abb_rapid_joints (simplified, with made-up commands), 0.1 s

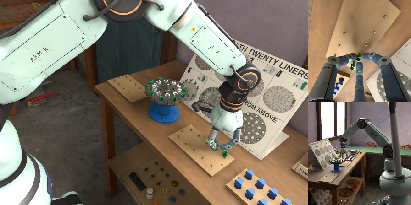R joints 24 37 82 5 52 -29, 508 -235 39, 0 -1 -100, 100 3 0, 19, tips 0 -17 146, 15 9 147, -15 9 147. Torso joints 200. Base. Camera 16 -510 568, 50 62 -60, 81 -59 7
MoveAbsJ [23.9,37.0,81.7,5.0,51.7,-28.5], v10, fine, tool0;
g_MoveTo 18.7;
Set_thumb [0.0,-17.0,146.4];
Set_index [15.1,8.9,146.7];
Set_middle [-15.4,8.6,146.8];
Set_torso [200.2];
Set_base [0.0,0.0,0.0];

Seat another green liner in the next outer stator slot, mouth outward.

g_MoveTo 8.4;
Set_thumb [0.0,-12.0,146.4];
Set_index [11.1,5.9,146.7];
Set_middle [-10.5,6.6,146.8];
Set_base [-0.1,0.2,0.0];
